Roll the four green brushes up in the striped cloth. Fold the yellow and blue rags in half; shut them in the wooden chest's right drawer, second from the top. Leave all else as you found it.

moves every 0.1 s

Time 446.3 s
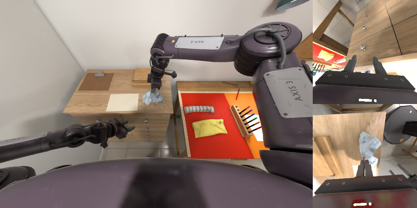C556 R490627358481598499504500400002e559537312 L457654315540577550423500563050e368565250 E500556

hold
hold
R501499502501500500500e496499500
R502499506502501500500e496499500
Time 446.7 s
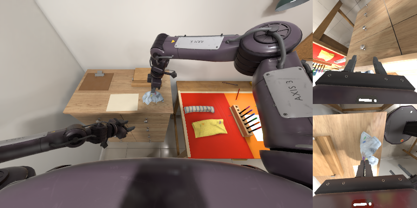C556 R491627359481598500504501400002e559537312 L457654315540577550423500563050e368565250 E500556

R502499510503501501500e496499500
R502500513505501501500e496502501
R502500515506501500500e496503501
R502501516505501500500e495504501
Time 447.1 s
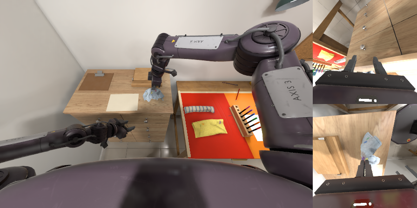C556 R491627366481598507503508400002e558537312 L457654315540577550423500563050e368565250 E500556

R503503514504502500500e495505501
R502505509503501501500e496504501
R502507504502501501500e497507502
R502509499500501500500e496508502
